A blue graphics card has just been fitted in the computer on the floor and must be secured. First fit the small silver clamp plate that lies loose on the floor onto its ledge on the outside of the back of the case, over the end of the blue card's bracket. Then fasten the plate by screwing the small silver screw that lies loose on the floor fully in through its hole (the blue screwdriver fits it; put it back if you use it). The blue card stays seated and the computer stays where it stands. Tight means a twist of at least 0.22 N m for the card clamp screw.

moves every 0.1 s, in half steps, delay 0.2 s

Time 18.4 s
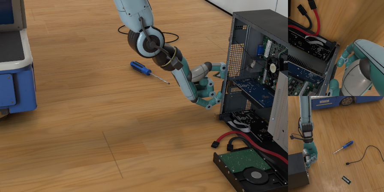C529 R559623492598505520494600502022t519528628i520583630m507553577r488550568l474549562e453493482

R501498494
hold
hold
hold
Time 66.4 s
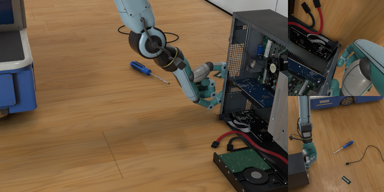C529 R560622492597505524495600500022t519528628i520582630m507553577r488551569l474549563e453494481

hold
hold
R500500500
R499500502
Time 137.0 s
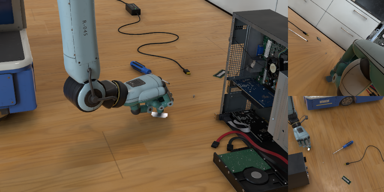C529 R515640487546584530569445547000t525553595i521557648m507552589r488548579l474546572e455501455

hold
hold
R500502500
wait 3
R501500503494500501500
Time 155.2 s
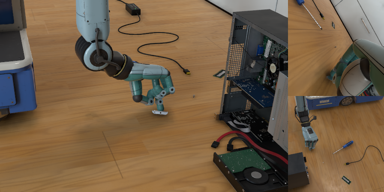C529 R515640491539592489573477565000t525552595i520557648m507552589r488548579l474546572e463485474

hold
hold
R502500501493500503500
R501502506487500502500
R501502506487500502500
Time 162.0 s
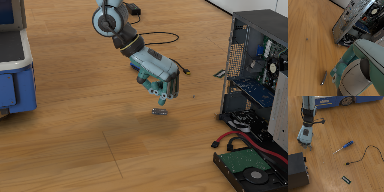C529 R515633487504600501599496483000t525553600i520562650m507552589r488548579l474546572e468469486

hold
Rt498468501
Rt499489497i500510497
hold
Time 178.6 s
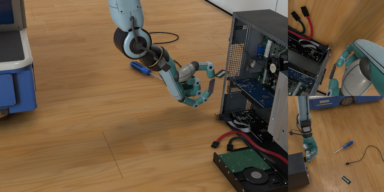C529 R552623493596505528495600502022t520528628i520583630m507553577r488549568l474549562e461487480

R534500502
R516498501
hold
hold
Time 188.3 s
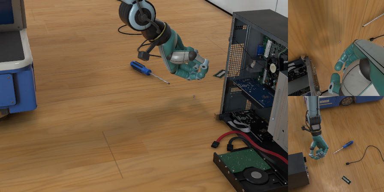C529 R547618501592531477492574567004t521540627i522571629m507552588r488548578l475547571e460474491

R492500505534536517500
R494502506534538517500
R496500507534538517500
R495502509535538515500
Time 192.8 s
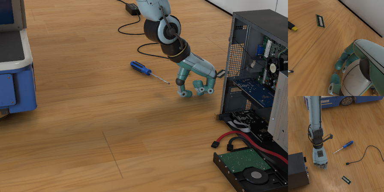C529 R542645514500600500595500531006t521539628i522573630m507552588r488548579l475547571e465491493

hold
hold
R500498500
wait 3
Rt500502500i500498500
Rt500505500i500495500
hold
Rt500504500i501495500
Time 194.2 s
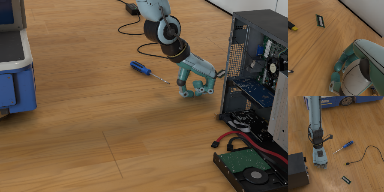C529 R542645514500600500595500531000t521545628i522567630m507552588r488548579l475547571e465491493

Rt500500499i500499499
Rt500502498i500498498m500500498r500500497l500500498
Rm500500496r500500496l500500497
Rt500503499i500497499
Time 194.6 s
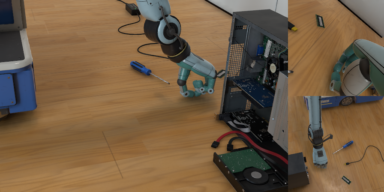C529 R542645514500600500595500531000t521546628i522564630m508552588r488548579l475547571e465491493

Rm500500496r500500497l501501497
hold
Rm500500497r500501498l500501498
hold
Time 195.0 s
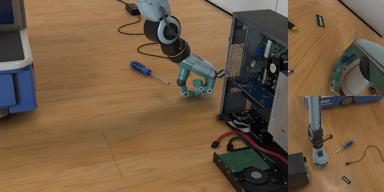C529 R542645514500600500595500531000t520545628i522564630m508552583r488548574l475547567e465491493

hold
R500502500
hold
R499502502
R498502503
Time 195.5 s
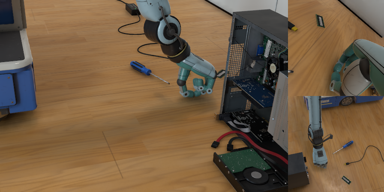C529 R542645514500600500595500531000t520545628i522564630m508552581r488549573l474548566e465491493

hold
R497502505
R497504505
R497504505
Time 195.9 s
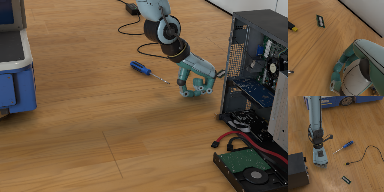C529 R542645515500600500595500531000t520545628i522564630m508552581r488549573l474548566e465491493

R497504505
hold
R498506503
hold
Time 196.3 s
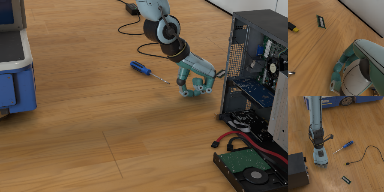C529 R542645516500600500595500531000t520545628i522564630m508552581r488549573l474548566e464491493

hold
R497504501
hold
hold
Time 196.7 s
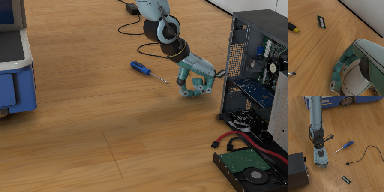C529 R542645516500600500595500531000t520545628i522564630m508552581r488549573l474548566e464491494

R500500500
hold
hold
hold
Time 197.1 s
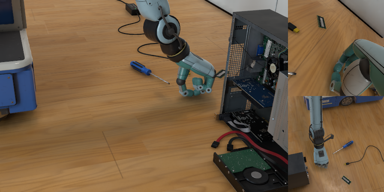C529 R542645516500600500595500531000t520545628i522564630m508552581r488549573l474548566e464491494

R500500500
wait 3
Rt501503499r500500499
Rt500501499i500499499
Rt500499500i500501500r500500501
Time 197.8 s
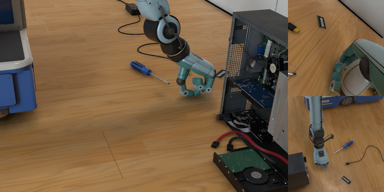C529 R542645516500600500595500531000t520545628i522564630m508552581r488549573l474548566e464491494

Rr500500501
Rt500499500
Rt500498500i500502500
Rt500496500i499505500m500500502r500500502l500500502
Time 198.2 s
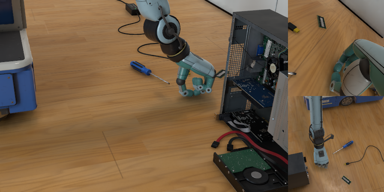C529 R542645516500600500595500531000t520544628i522564630m508552581r489549573l474548566e464491494

Rt501493500i499508500m500499504l500499503
Ri499507500m500499504r500500502l501499503
Rt500498500m500499504r500500502l501499503
Rm500500503r499500502
Rr499500502
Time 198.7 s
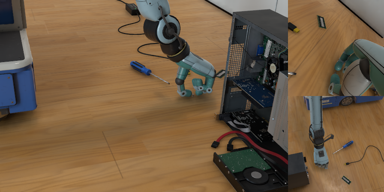C529 R542645516500600500595500531006t521538628i521572630m508551585r489549575l475547569e464491494

Rm500501501r500499502
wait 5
R498498499t500503500i500496500
Rt500505500i500494500
Ri501494500
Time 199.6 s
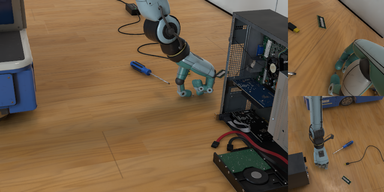C529 R542645516500600500595500531006t520539628i521573630m508552588r488548579l475547571e464491494

R500500500t500503500i501494500
Rt500503500i501494500
Rt500503500i500494500
Rt500504500i500496499
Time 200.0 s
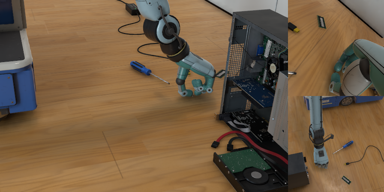C529 R542645516500600500595500531000t520544628i522566630m508552588r488548579l475547571e464491494

Rt500500499i500498499
Rt501502498i501497498m500500498r500501498l500500498
Rm500500497r500500497l500500497
Rt501504498i501497498m500500496r500500496
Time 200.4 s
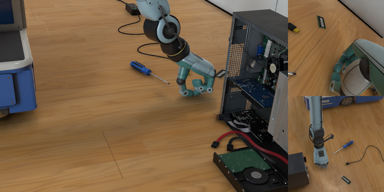C529 R542645516500600500595500531000t520545629i522563631m508552588r488548579l475547571e464491494

Rm500500496r500500497l500501497
Rt500503499r500501497
Rm500500498
hold
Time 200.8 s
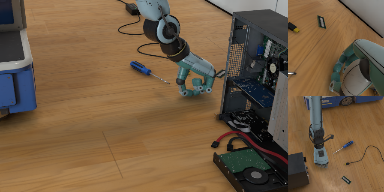C529 R542645516500600500595500531000t521544628i523563630m508552583r489548575l474547567e464491494

hold
R499496502490500496500
R500490504481500493500
R499490509471500489500e483492539
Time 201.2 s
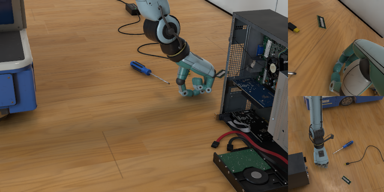C529 R542645516500600500595500531000t521544628i523563630m508552582r489549573l474548566e464491494

R499490509467500489500
R496498510462500489500
R496500507460500489500
R496500507460500489500
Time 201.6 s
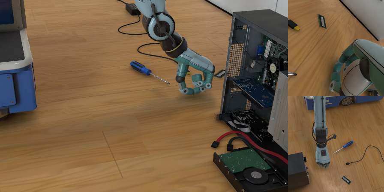C529 R542643516505599487595499531000t521544628i523563630m508552582r489549573l474548566e462490500

R497500505460500489500
R497500505461500488500
R497500505462500489500
R497504505465500488500
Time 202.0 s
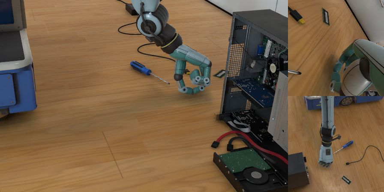C529 R542643516510595470595500531000t521544628i523563630m508552582r489549573l474548566e463490507

R497508505470500491500
R498508503478500494500
hold
R499502502
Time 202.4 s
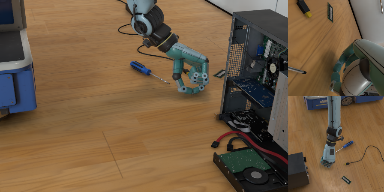C529 R542644516516586452595500531000t521544628i523563630m508552582r489549573l474548566e460495514

hold
hold
hold
Ri500498499
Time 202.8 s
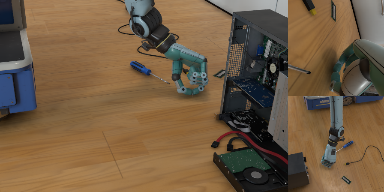C529 R542644516517584448595500531000t521544628i523563630m508552582r489549573l474548566e459496515

Rt500501500i500499500
Rt500499500i500501500
hold
Rt500498500
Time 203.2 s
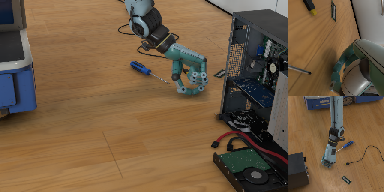C529 R542644516517584448595500531000t521544629i523563630m508552582r489549573l474548566e459496515

Rt500497500i499506500m500500503r500500502l500500502
Rt500494500i499509500m500500505
Rt500491500i498511500m499500505r500499503
Rt500493500r500500502l500500502
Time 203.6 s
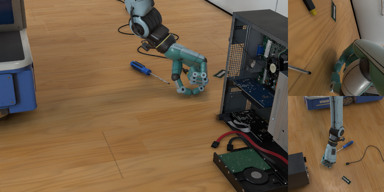C529 R542644516517584448595500531000t520542629i522566630m508552583r489549574l474548567e459496515

Rt500497500m500500502r500500502
Rt500501500r500500503
Rm500500501l501500501
hold
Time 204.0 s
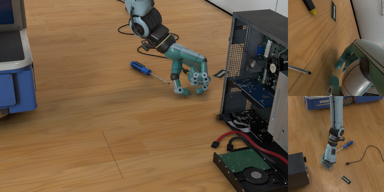C529 R542644516517584448595500531011t520535628i521576630m508552588r489548577l474547569e459496515

Rl501499501
hold
Rl500499501
hold
hold
R499500502
R497500505
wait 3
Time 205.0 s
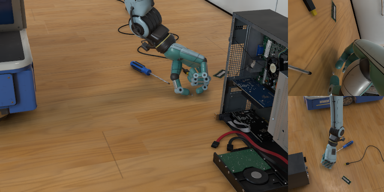C529 R542644517517584448595500531010t520536628i521576630m507551588r489548579l475546571e459496515

hold
R500500500
R500502500
R500504500
R500506500
R500506500
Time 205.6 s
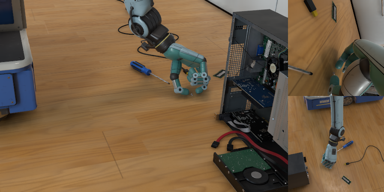C529 R542644517517584448595500531010t520536628i521576630m507551588r489548579l475546571e459497516

R500506500
R500506500
R500500500
Ri500501500
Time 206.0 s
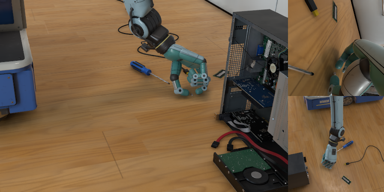C529 R542645517517584448595500531010t520536628i521575630m507551588r489548579l475546571e458497515

Rt501500500
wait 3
Rt500501500i500498500
Rt500505500i500495500
hold
Ri501495500
Ri501495500
Rt500501500i501495500
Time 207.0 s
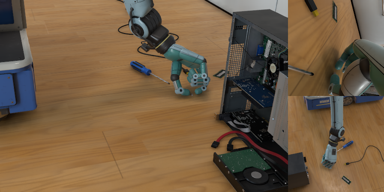C529 R542645517517584448595500531004t521540628i521572630m507551588r489548579l475546571e459497515

Rt500502500i500495500
Rt500504500i500495500
Rt500504500i500495500
Rt500504500i501495500
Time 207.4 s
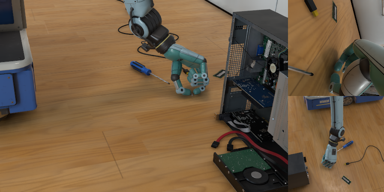C529 R542645517517584448595500531000t521542628i522567630m507551588r489548579l475546571e459497515

Rt500504500
Rt500504500
Rt500501498i500498498
Rt501503497i501495497m500500497r499500497l500501497
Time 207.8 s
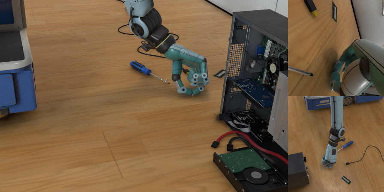C529 R542644517517584448595500531000t521546629i523564631m507551588r489548579l475546571e459497515

R498502499m500500496l501500497
Rt501504498r500500496l501501497
Rm500500496r500500497l501501497
Ri500496498m500500496r500500497
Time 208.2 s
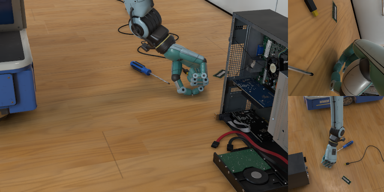C529 R542645517517584448595500531000t521545628i523564630m507552585r488548576l475547568e459497515

R500496500m500500496r500500497l500500497
R500490500m500500496r500501497l500500497
R500484500r500501497
R502480501t500503499i500497499m500501499l500501499
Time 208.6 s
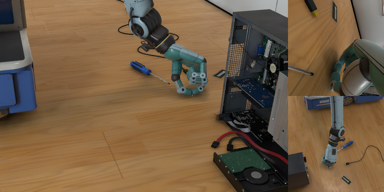C529 R542645517517584448595500531000t521545628i522563630m508552580r488548572l475548565e459497515

R500484500m500501501r500501500l500501501
Rm500500502l500500501
Rt501503498
hold
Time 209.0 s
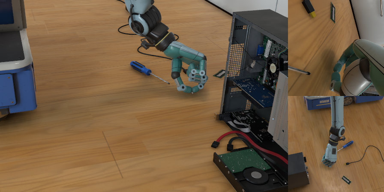C529 R542642517517584448595500531000t520545629i522563630m508552579r488549571l474549564e460494516

hold
hold
hold
Re489506495
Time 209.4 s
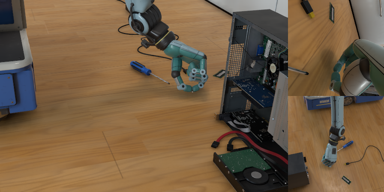C529 R542642517517584448595500531000t521545628i522563630m508552580r488549571l474548564e460493516

hold
R501496506500496500500e484504492
R505486519502486501500e493486496
R506474532502474504500e500468496
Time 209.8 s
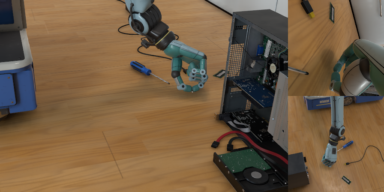C529 R541642517517584448595500531000t521545628i522564630m508552580r488549571l474548564e459494516

R505468541503466507500
R502466543502462508500
R497468543502462508500
R492468540501462510500i501497498m500500501r500500501l501500501
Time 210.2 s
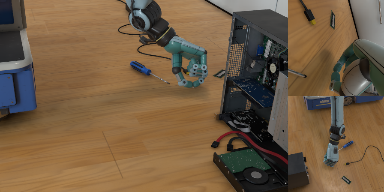C529 R543638522522585451590501543000t521545628i522563630m508552580r488549571l474548564e459489515

R487472537500462512500i501496498
R483472532499462513500t500504498m500501499r500500499l501500500
R479474530496462514500i501496497m500501498l500501498
R477476526496462514500m500501498r499501497
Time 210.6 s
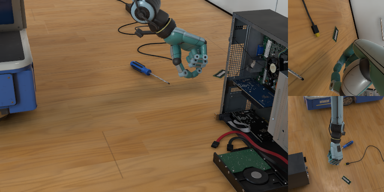C529 R542634528527586456579506560000t521545628i523563630m508552580r488549572l475548565e460482515

R475478522493462515500m500500498
R472482515492464516500l500500499
R470482510490464517500
R469484504490466517500
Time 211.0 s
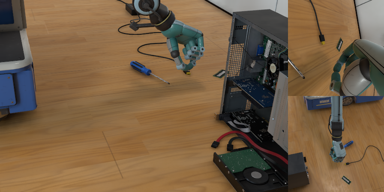C529 R538630533530586459565513575000t520545628i523563630m508553578r488550569l474549563e461475514

R468486499488466516500
R466488493486466515500
R467490489485466517500
R469492486483468516500
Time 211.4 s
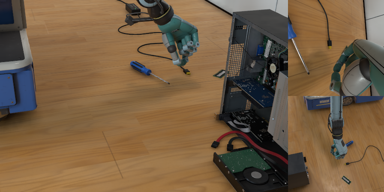C529 R534628534531586460549522584000t520545628i523563630m508552577r488550569l474549562e463470513

R470494479482468515500
R472496473480470513500
R474496470478470512500
R474500465475470513500i500497499
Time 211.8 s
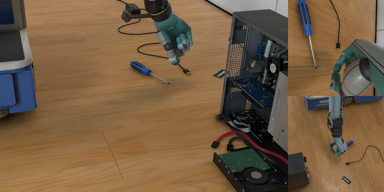C529 R529626531532585457531533589000t520545628i523563630m508552577r488550569l474549562e464466513

R481498462475470510500t501503499m500500501r500500501l501500501
R483500459475472510500m500500502r500500502l501499502
R487500457474472508500m500500503r500499502
R489502453472472507500
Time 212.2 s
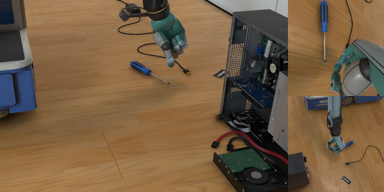C529 R526626525534581452514546588000t521545628i522563630m508552578r488550569l474549563e463465511

R495502450471472505500
R500502446470474503500
R506502445468474502500
R508502446469474500500
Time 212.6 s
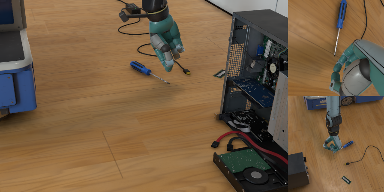C529 R524626518539575447500558581000t521545628i522563630m508552580r488549571l475548564e454470507

R514502447469474497500t501504498e477530488
R518502448470474496500i501496498e486528492
R522504450468476494500t501505498m500500499r500501499l500501499e490528494
R527502453469474493500m500500498r500501498e490530494
